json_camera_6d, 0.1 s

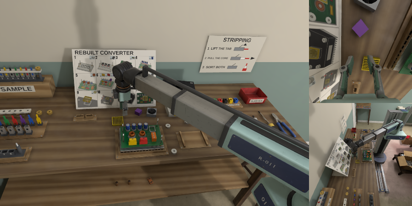R -156 34 1040, -9 76 64, 36 62 -69, 39. Base. Camera 753, 9 -76 -64
{"arm": {"position": [-0.156, 0.034, 1.040], "rotation": [0.929, -0.169, 0.329, 0.359, 0.625, -0.694], "gripper": 0.039}, "base": [0.000, 0.000, 0.000]}

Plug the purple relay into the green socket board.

{"arm": {"position": [-0.148, 0.049, 1.026], "rotation": [0.799, -0.329, 0.504, 0.594, 0.563, -0.574], "gripper": 0.039}, "base": [0.000, 0.000, 0.000]}
